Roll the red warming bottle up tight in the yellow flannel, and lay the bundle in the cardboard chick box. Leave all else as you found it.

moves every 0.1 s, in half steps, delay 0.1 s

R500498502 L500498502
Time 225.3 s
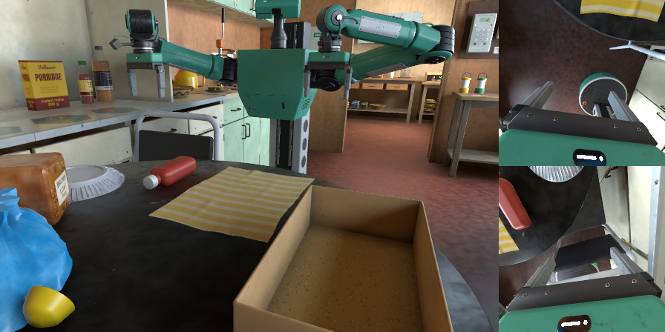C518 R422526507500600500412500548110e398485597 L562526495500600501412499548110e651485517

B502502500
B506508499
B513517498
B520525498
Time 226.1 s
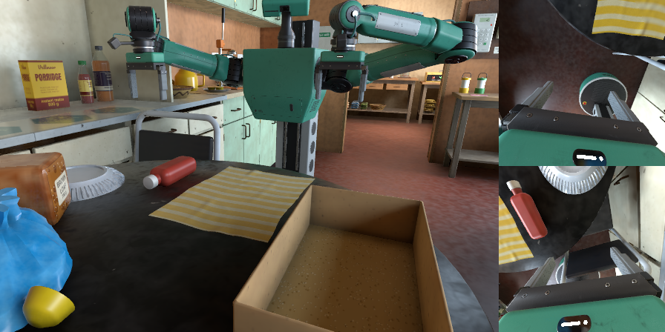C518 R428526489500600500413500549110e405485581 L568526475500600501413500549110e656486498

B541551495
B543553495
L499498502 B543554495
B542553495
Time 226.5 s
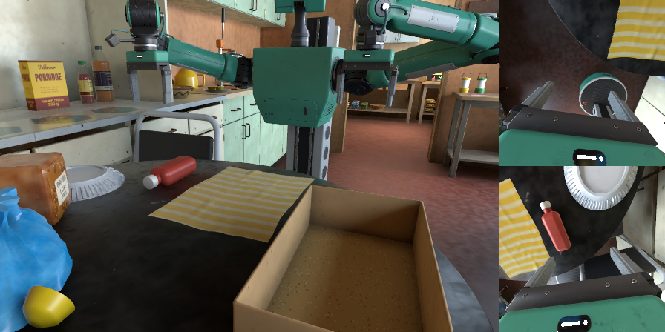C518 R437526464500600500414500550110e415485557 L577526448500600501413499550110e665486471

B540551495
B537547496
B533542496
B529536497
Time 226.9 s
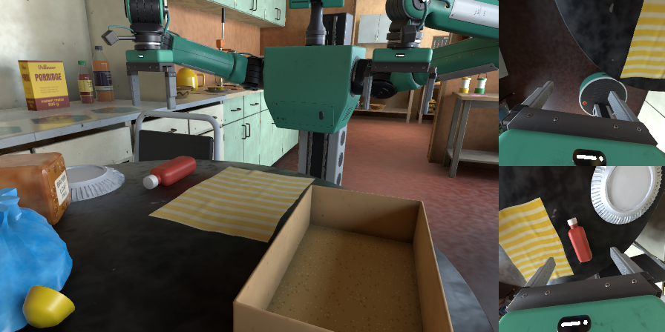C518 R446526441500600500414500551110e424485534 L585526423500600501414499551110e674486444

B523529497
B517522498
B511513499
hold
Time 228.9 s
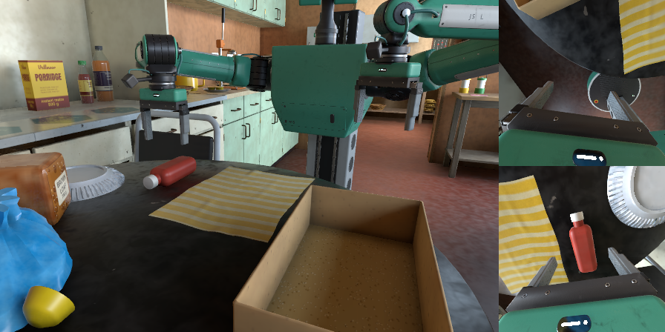C518 R451548445500600500409500541102e420496533 L576533420500600500439500579110e669483420

R502536524 L457526540500536500500
R502518514500498500500 L457530540500536500500
L457530540500536500488
L455530541500538500500e442492478
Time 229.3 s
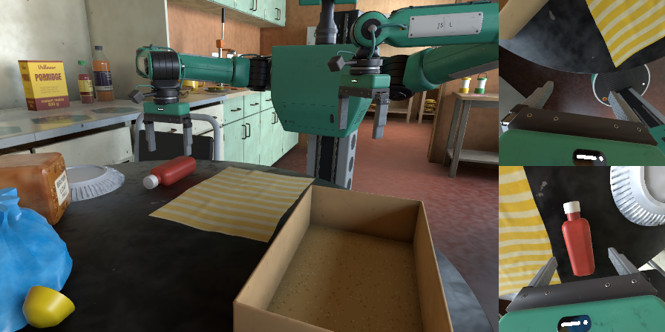C518 R451557450500600500407500538102e418500538 L567539428501600500462500593110e658481415

Re503492495 L455532541501538502484
L455534543501536502500
L455538543500536500488
L457538540500536500500
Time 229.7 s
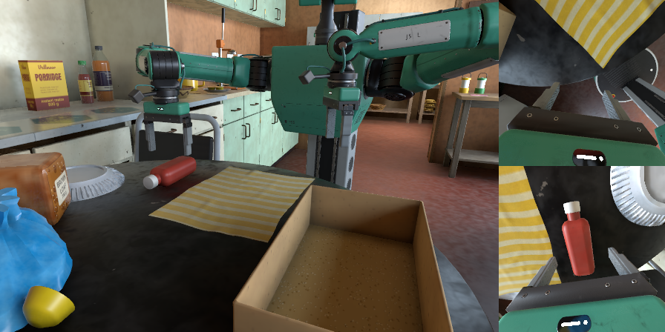C518 R451557450500600500407500538102e418499538 L557547437500600500489500599086e645480411

L457540540500536500487
L457540540501536502500e428510486
R502498501 L457540540501536502490
L457538540501536502500
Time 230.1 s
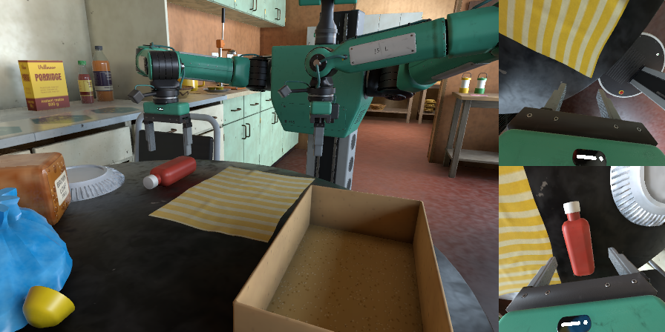C518 R451557450500600500407500538102e418499538 L547556446500600500520500598052e630482407

L462536537500532500495
L470526529498526501500
L480518520501518502500
L490508511501508502500
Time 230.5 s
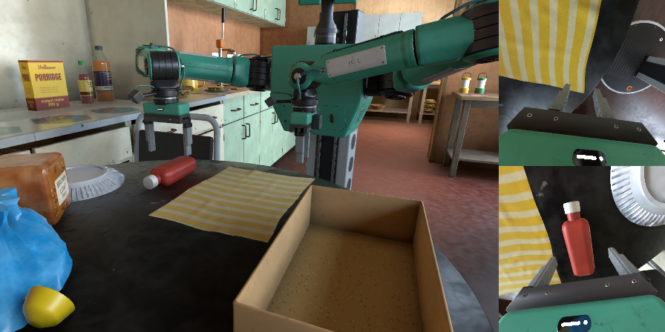C518 R451557450500600500407500538102e418499538 L539563453500600500541500591046e616485406

hold
hold
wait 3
R502496501 L504498499
hold
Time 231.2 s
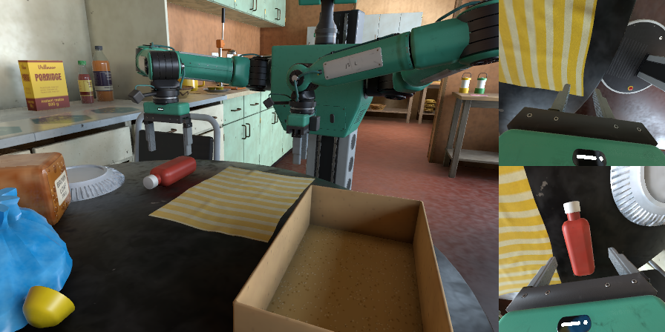C518 R451557450500600500407500538102e418499538 L538564454500600500542500591046e614486406

L502498501
hold
hold
R502514501
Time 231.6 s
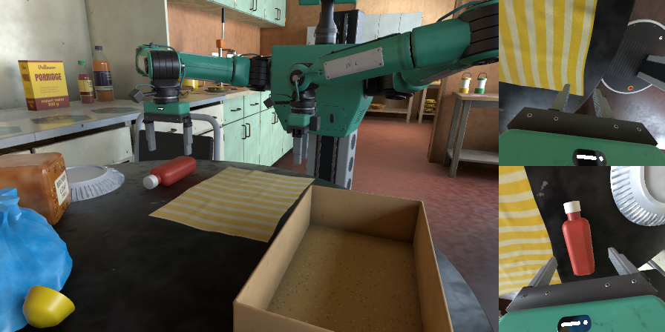C518 R451557450500600500407500538102e418499538 L538564454500600500542500591046e614486406

R504532501
R506550500500502500500
R506556500
R505550503
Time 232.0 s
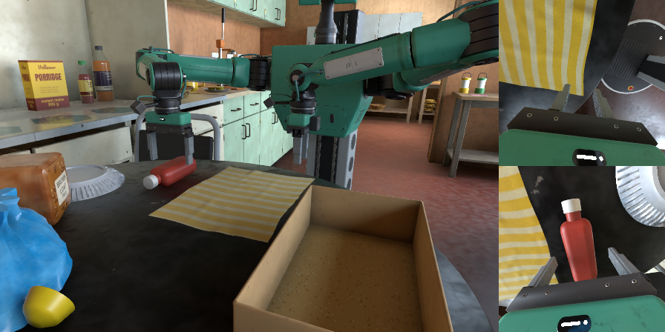C518 R452565450500600500408500538102e418502537 L538564454500600500542500591046e614486406

R505536503
R502518501
R502504499500502500500
hold
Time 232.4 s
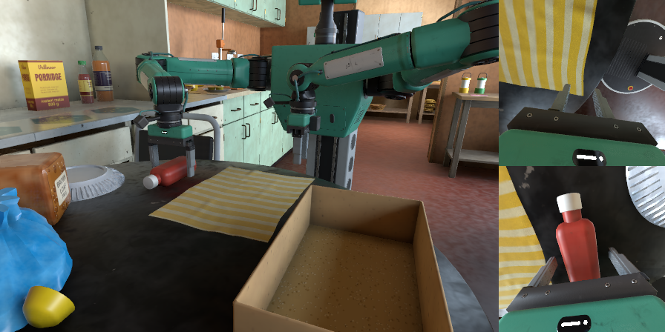C518 R452572450500600500408500538102e418506537 L538564454500600500542500591046e614486406

hold
R502498501500500500460
R502498501500500500460
R502498501500500500460
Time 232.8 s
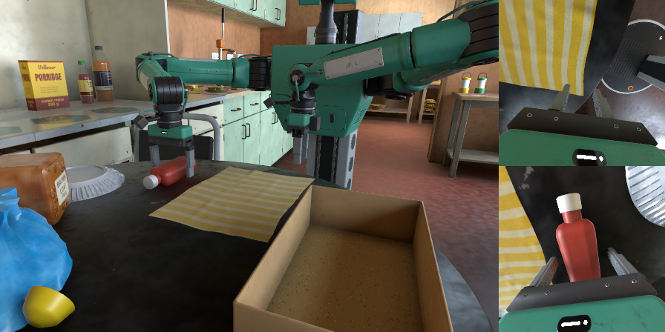C518 R452572450500600500408500539088e418506536 L538564454500600500542500591046e614486406

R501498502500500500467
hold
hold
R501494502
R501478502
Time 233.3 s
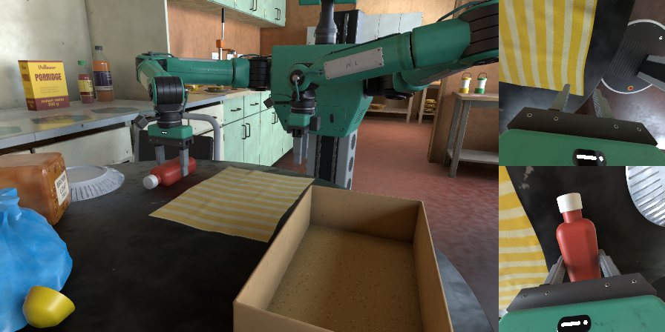C518 R452572450500600500408500539062e418506536 L539564454500600500542500591046e614486406

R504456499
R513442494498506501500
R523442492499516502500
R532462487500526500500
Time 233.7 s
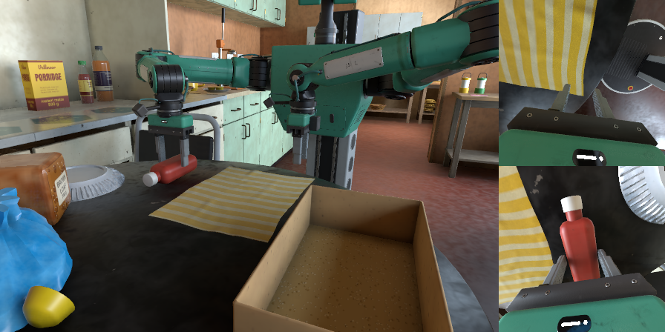C518 R454564449500600499409500542064e418503537 L538564454500600500542500591046e614486406

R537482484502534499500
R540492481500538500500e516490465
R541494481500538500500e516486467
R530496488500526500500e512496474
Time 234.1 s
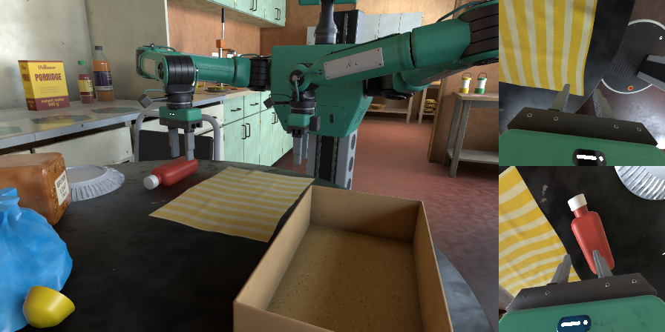C518 R461560446500600500423500563044e421500531 L538564454500600500542500591046e614486406

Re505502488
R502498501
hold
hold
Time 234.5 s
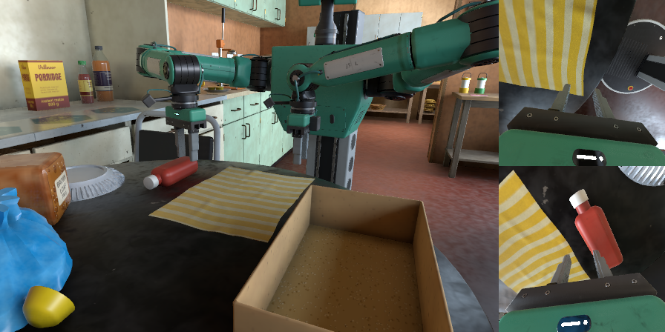C518 R464559444500600500428500570044e422499528 L538564454500600500542500591046e614487406

R495500503500494500540
R487500507500488500540
R480500511500480500540
R475500515500474500532
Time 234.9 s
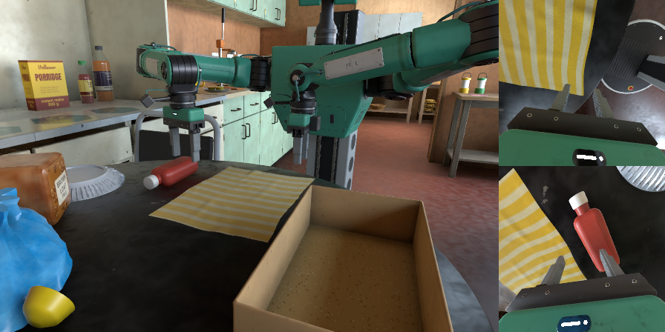C518 R462560445500600500425500566069e422499529 L539564454500600500542500591046e614487406

R469500516500470500500
R469502516500470500500
R474512513500474500500
R482524511500482500500
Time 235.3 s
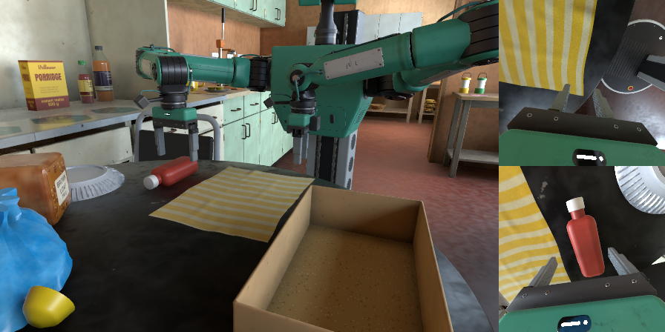C518 R455560448500600500412500547101e420500534 L538564454500600500542500591046e614487406

R491540506
R499550502
R502548501
R502536501
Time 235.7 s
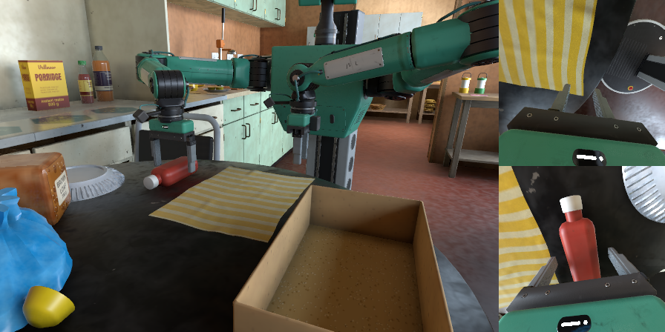C518 R454570449500600500409500542101e419504536 L538564454500600500542500591046e614487406

R501518502
hold
hold
hold
R502498499500498500460
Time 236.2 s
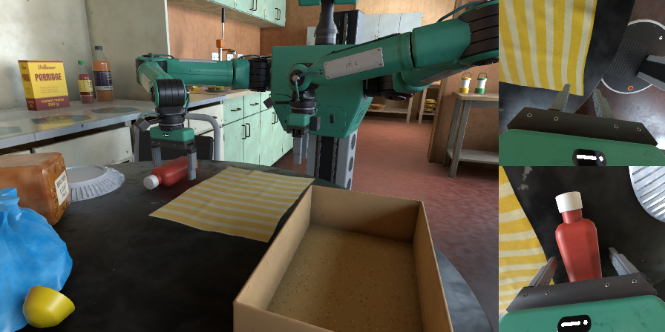C518 R454574449500600500409500542101e419507535 L538564454500600500542500591046e614487406

R502498499500498500460
R502498501500500500460
R502498501500502500472
hold
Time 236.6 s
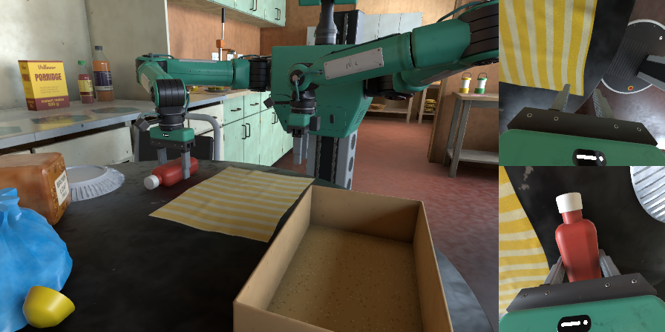C518 R454574449500600500409500542062e419507535 L538564454500600500542500591046e614487406

hold
R501488502
R501470502e501482502
R508450498498504501500
R517440493499510502500
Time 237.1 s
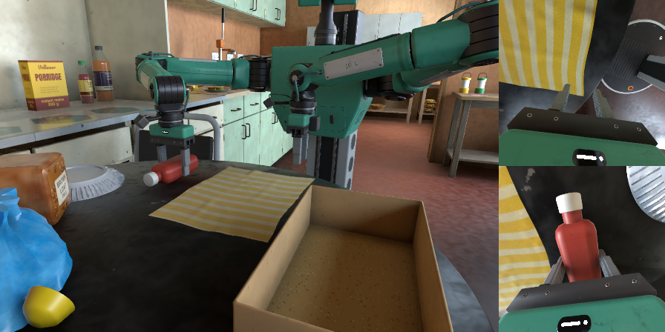C518 R453570449501600500410500543062e419505535 L538564454500600500542500591046e614487406

R526446489500518500500
R533466485500528500500
R539484483500536500500
R541490483500538500500
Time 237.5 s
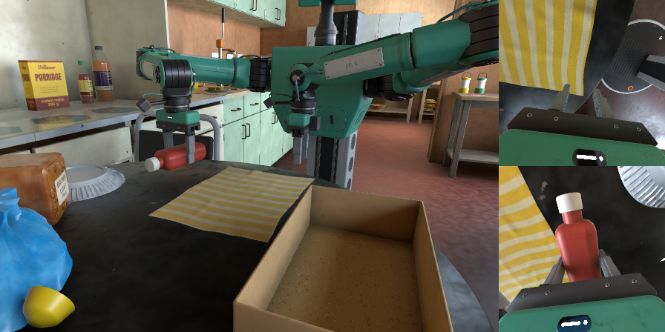C518 R459562447500600500418500557062e420501532 L538564454500600500542500591046e614487406

R543490482500536500500
R543490482500536500500
R541492483500536500500
R542494481498536501500
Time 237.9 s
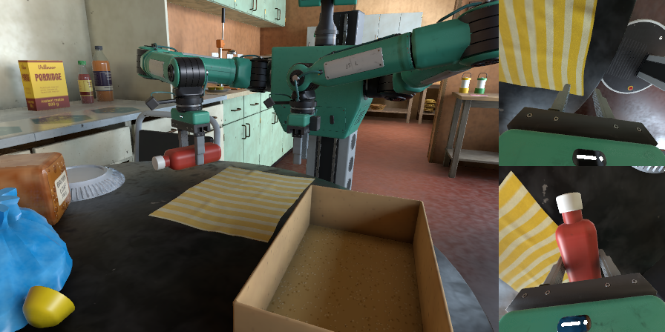C518 R468561442500600500437500578062e423500525 L538564454500600500542500591046e614487406

R540494481498536501500e520490466
R543494482500538500500
R543496482500538500500
R543500482500536500500
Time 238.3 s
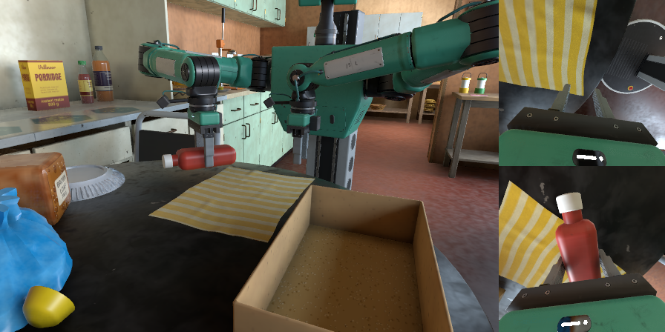C518 R475560439500600500457500590062e427498518 L538564454500600500542500591046e614487406

R541500483500536500500
R543500482498536501500
R541500483498536501500
R541500483500536500500
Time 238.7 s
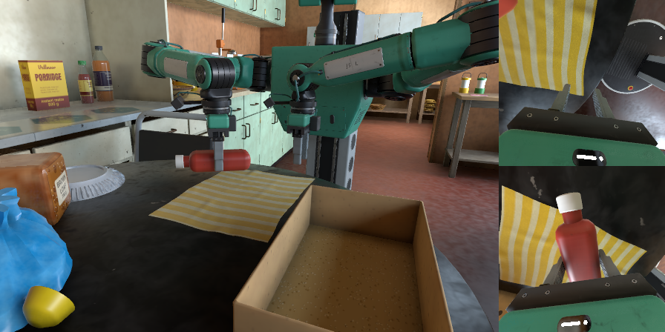C518 R485561434500600500487500599062e432498511 L539564454500600500542500591046e614487406

R541502483500536500500
R543504482500538500500
R543504482498538501500
R541504483498536501500
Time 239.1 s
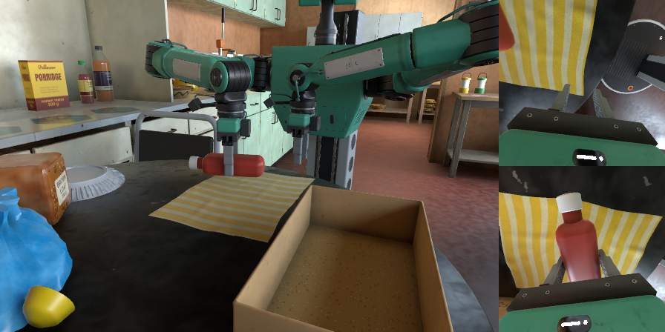C518 R494563430500600500515500599062e437498504 L539564454500600500542500591046e614487406

R535504484499534498500e526498472
R528506488499532498500
R523512492498524501500
R517524495498512501500
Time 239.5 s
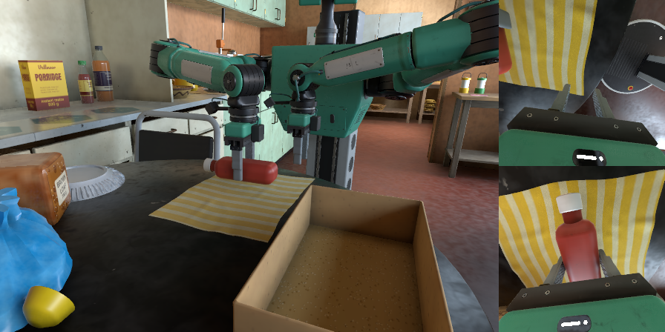C518 R501565426500600500539500592062e442498499 L539564454500600500542500591046e614486406

R514532496500504500500
R506534498
R501526502
hold
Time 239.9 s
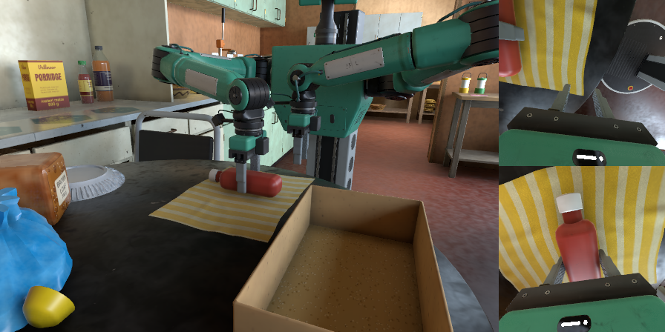C518 R503572425500600500542500591062e444501496 L539564454500600500542500591046e614486406

hold
R501496502
hold
R501498502500502500522
hold
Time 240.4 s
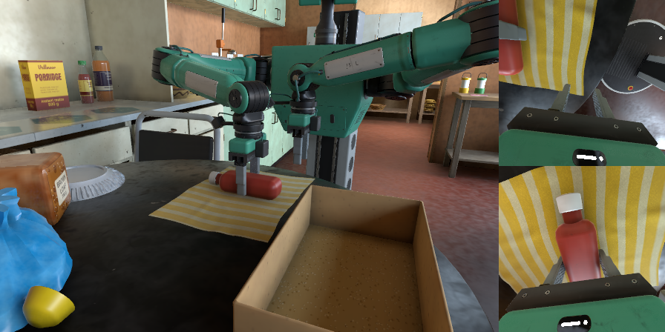C518 R503573425500600500542500591062e444502496 L539564454500600500542500591046e614486406

R501498502
hold
R501490502
R501472502
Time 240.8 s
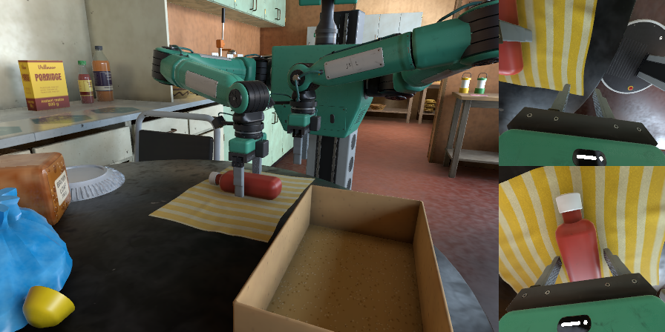C518 R503573425500600500543500590084e444502496 L539564454500600500542500591046e614486406

R501446504
R500424506
R496428526500500500488
R490456565
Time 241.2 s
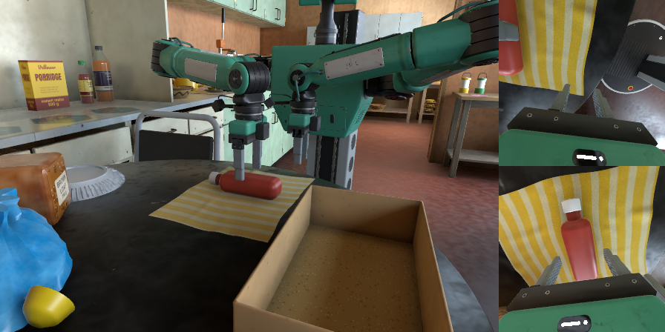C518 R503561426500600500543500590084e444497497 L539564454500600500542500591046e614486406

R485484593500500500476
R482496604
R484504605500500500488e451494565
R486510605e457496563
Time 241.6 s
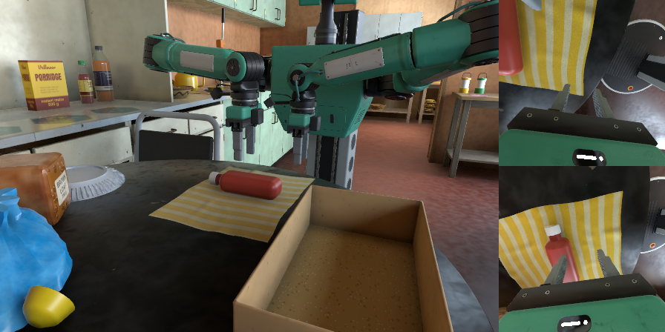C518 R500558445500600499543501590050e435493508 L539564454500600500542500591046e614486406

R487520599e460504560
R485536593
R488548580 L501510502
R493548558 L501528502
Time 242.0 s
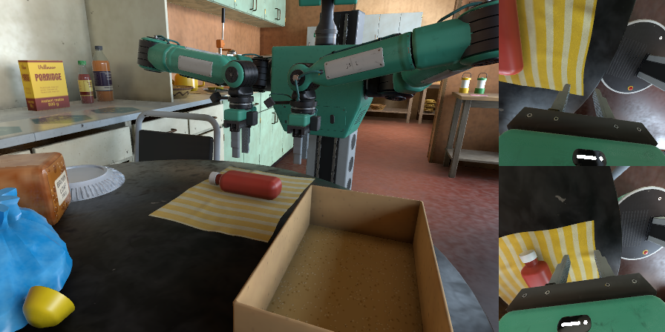C518 R497564466500600499543501590048e426494522 L539564454500600500542500591046e614487406

R497544536502500499497 L502540501
R499540519502500499497 L502544499
R500536508 L502540499
R501534504 L502536501
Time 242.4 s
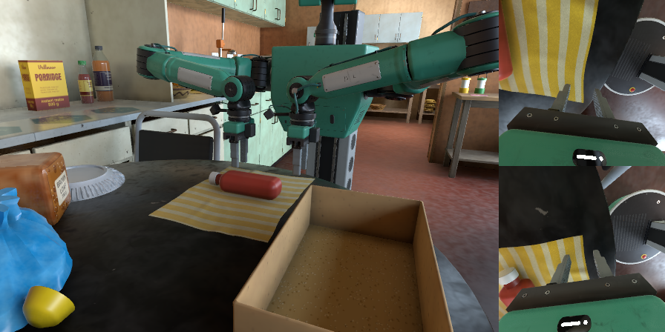C518 R496573472500600500543500590045e423499526 L539573454500600500542500591046e613491405

R501522502 L502526501
R501512504 L501512502
hold
R501512502
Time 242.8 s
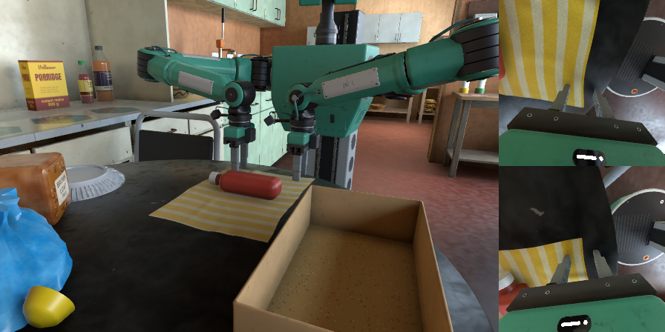C518 R497576472500600499543501590045e423502526 L539576454499600499542501591046e612494404

hold
R499510496 L499508496
R494506487 L494504485
R491504480504500499460 L490502478502500499460e506500498
R488504476502500499460 L489502474502500499460e504500499
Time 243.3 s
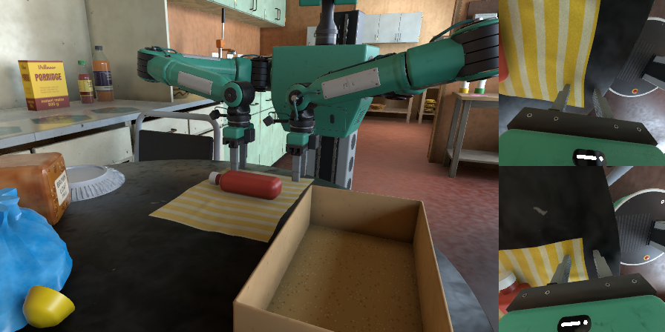C518 R496576470500600499543501590043e423502526 L538576452499600499542501591045e612494404

R492504484502500499468 L493502481502500499460e504500499
L498504494502500499490
R500506500 L502504499500500500495
hold
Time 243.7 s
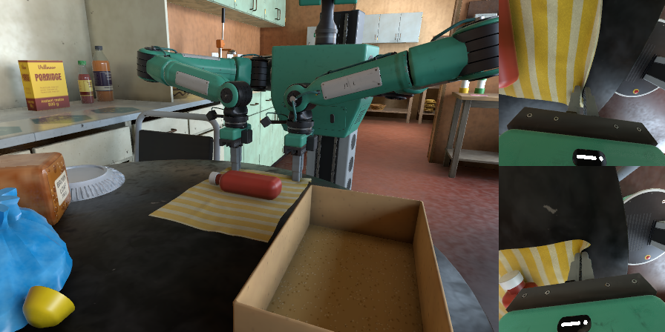C518 R494576467500600500543500590002e423502525 L536576449499600500542500591010e613494404

hold
hold
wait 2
R498488494502500499500 L499486496501500498500
R495468489504500499500 L497464490503500497500
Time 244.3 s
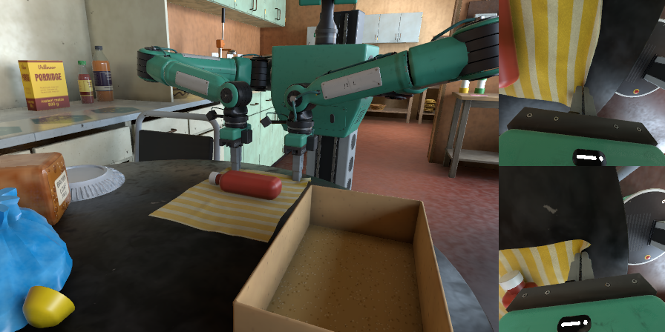C518 R494576467500600500543500590002e423502525 L536576449500600500542500591002e613494404

R493442481506500498500 L491436482506500498500
R489422476507500496500e509460496 L489418474509500496500
R483416461513500494500 L483414459515500494500
R476424448518500491500 L476422446518500491500
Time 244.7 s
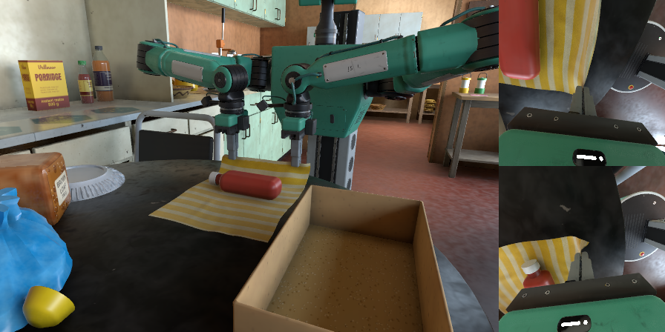C518 R492563462502600505543495590002e424496524 L534562444502600505542494590002e615489405

R472438435522500490500 L470436433520500491500e490490503
R467450428524500489500 L466450426522500490500e473500501
R466470424524500489500 L465470420526500489500e460516498
R465490420526500489500 L463492417526500487500e446530498
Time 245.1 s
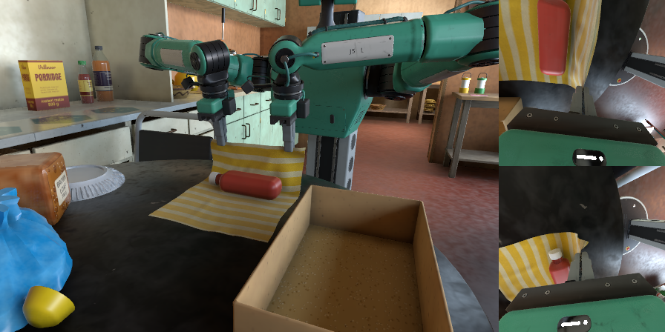C518 R485550448510597522541476588002e429492517 L527549429510597522541476588002e614487406

R466514424526500489500 L465516420526500487500e435542498
R470530433524500489500 L468532432524500489500e434544501
R477540452518498491500 L477542450518500491500
R485542467513498494500 L485544467511500493500
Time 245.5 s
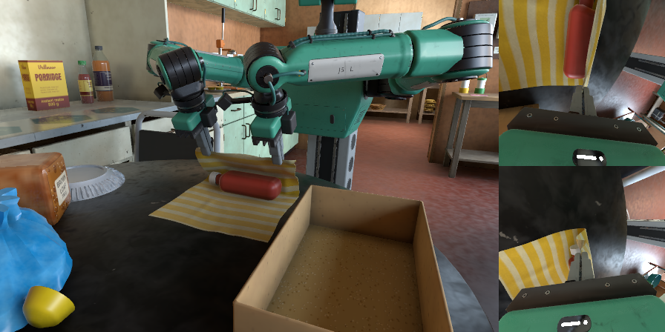C518 R479553434518591538539458582002e439497502 L520552414517591538539458582002e602494406

R491540480510500497500 L491540480507500496500
R493534489506500498500 L494534487506500498500
R497520495502500499500 L498520492
R500506500500500500512 L499506498500500500512
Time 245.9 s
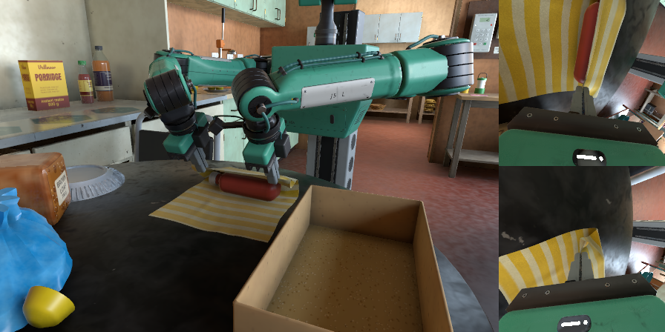C518 R476562428521587545536450579002e445504495 L517562408521587545537450578002e595502406

hold
hold
hold
R499498498 L498498501
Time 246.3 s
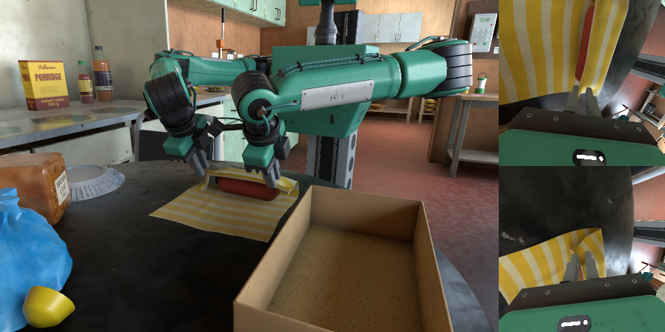C518 R476562428521587545536450579014e445505495 L517562408521587545537450578014e595502406

R493496483 L492496486
R485496467498500501504 L485496467498500501504
R476500448495500503500 L476500448492500502500e458500513
R472504435487500507509 L471504437485500506509e456498514
